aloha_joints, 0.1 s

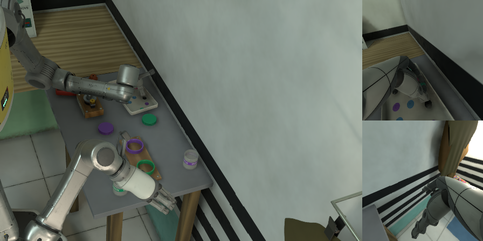R joints 17 37 -26 136 9 -97 94, 570 -241 1014, 32 38 -87, 77 -64 0, 104, tips 9 -10 133, 25 112 135, 7 113 135, -11 113 131. L joints 8 24 -16 97 -18 -102 129, 547 464 810, 40 13 -91, 31 -95 0, 2, tips 17 -37 122, 19 -63 124, 7 -47 74, -11 -44 66. Torso joints 788. Camera 455 -1177 2162, 12 73 -67, 99 -6 12
[0.140, 0.426, -0.287, 1.699, -0.315, -1.775, 2.260, 0.02, 0.017, -0.037, 0.122, 0.019, -0.063, 0.124, 0.007, -0.047, 0.074, -0.011, -0.044, 0.066, 0.297, 0.645, -0.454, 2.371, 0.157, -1.691, 1.647, 1.00, 0.009, -0.010, 0.133, 0.025, 0.112, 0.135, 0.007, 0.113, 0.135, -0.011, 0.113, 0.131, 0.788]

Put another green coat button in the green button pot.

[0.142, 0.428, -0.282, 1.711, -0.314, -1.786, 2.251, 0.00, 0.018, -0.042, 0.120, 0.020, -0.057, 0.121, 0.007, -0.047, 0.072, -0.011, -0.044, 0.064, 0.297, 0.645, -0.454, 2.371, 0.157, -1.691, 1.647, 1.00, 0.009, -0.010, 0.133, 0.025, 0.112, 0.135, 0.007, 0.113, 0.135, -0.011, 0.113, 0.131, 0.788]
